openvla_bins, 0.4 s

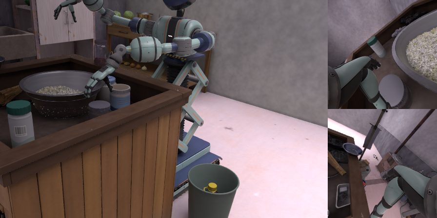R -621 -569 1928, -16 91 38, -98 -9 -19, 96, tips 15 -12 123, 21 106 124, 4 106 125, -13 107 122. L -302 -72 1421, -8 93 37, 70 -21 68, 96, tips 15 23 117, 21 -116 119, 4 -116 120, -12 -118 115. Camera 1386, 7 -92 -39

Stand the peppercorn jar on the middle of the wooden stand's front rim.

128 128 128 128 128 128 255 128 128 128 128 128 128 128 128 128 128 128 128 125 158 141 128 128 128 255 128 127 128 128 129 128 128 129 128 128 128 129
